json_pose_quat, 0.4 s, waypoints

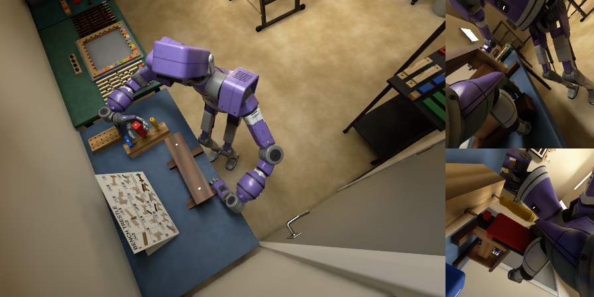R 371 -238 1000, 47 88 -4, -88 47 4, 60, tips 15 9 124, 21 85 126, 4 84 125, -12 85 122. L 398 250 823, 8 -28 -96, 50 84 -20, 63, tips 15 -8 124, 21 -86 126, 4 -86 125, -13 -86 122. Base. Camera 578 470 2111, -29 -23 -93, -49 87 -6
{"right": {"position": [0.371, -0.238, 1.000], "rotation": [0.587, -0.358, 0.626, 0.367], "gripper": 0.060, "thumb": [0.015, 0.009, 0.124], "index": [0.021, 0.085, 0.126], "middle": [0.004, 0.084, 0.125], "ring": [-0.012, 0.085, 0.122]}, "left": {"position": [0.398, 0.250, 0.823], "rotation": [0.077, 0.251, 0.957, -0.125], "gripper": 0.063, "thumb": [0.015, -0.008, 0.124], "index": [0.021, -0.086, 0.126], "middle": [0.004, -0.086, 0.125], "ring": [-0.013, -0.086, 0.122]}, "base": [0.000, 0.000, 0.000]}

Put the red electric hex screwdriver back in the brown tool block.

{"right": {"position": [0.363, -0.254, 1.001], "rotation": [0.589, -0.358, 0.625, 0.367], "index": [0.021, 0.085, 0.125], "middle": [0.004, 0.084, 0.126]}, "left": {"position": [0.396, 0.256, 0.842], "rotation": [0.077, 0.251, 0.957, -0.126], "gripper": 0.064, "thumb": [0.016, -0.007, 0.124], "index": [0.021, -0.085, 0.126], "ring": [-0.013, -0.087, 0.122]}}
